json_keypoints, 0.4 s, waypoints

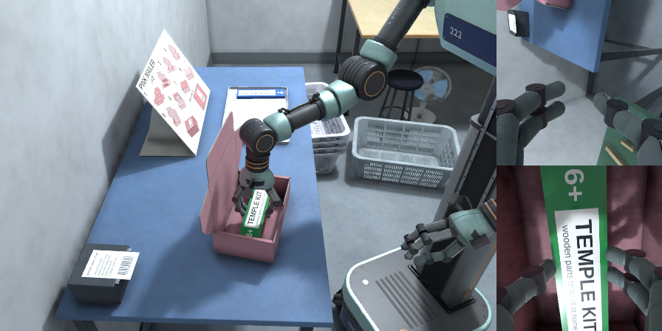R 595 -134 50, 6 8 -99, 80 -60 0, 47, tips 0 -31 145, 12 33 146, -12 34 146. L 397 224 185, 72 -26 -64, -61 22 -77, 28, tips 0 23 146, 12 -22 147, -12 -22 147. Base. Camera 897 583 877, -28 -71 -65, -92 39 -2
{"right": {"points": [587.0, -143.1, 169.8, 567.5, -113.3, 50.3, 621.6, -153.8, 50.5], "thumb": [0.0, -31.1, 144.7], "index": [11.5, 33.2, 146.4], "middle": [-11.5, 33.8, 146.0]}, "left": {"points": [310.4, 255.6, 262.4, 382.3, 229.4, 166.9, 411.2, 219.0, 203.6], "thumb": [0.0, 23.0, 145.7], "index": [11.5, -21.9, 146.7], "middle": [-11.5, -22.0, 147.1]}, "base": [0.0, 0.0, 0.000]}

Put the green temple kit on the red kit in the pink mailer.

{"right": {"points": [586.4, -143.2, 165.0, 573.1, -117.7, 45.5, 615.5, -149.5, 45.7], "thumb": [0.0, -24.1, 142.7], "index": [11.5, 25.2, 144.9], "middle": [-11.5, 27.3, 145.0]}, "left": {"points": [310.7, 255.9, 262.3, 382.5, 229.8, 166.7, 411.5, 219.3, 203.4], "thumb": [0.0, 23.6, 145.7], "index": [11.5, -21.8, 146.3], "middle": [-11.5, -22.1, 147.0]}, "base": [0.2, 0.0, 0.000]}
